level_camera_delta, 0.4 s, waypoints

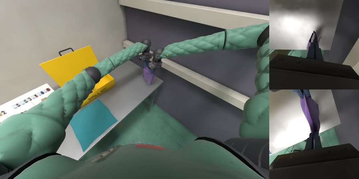R 164 565 631, -7 99 10, 86 0 52, 5. L 104 565 732, 6 99 -11, 86 0 52, 3. Base. Head -5 52. Camera 753, 0 79 61, 100 0 0

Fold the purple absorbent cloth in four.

R474560485505500490499 L473561485506499491497 B500500500
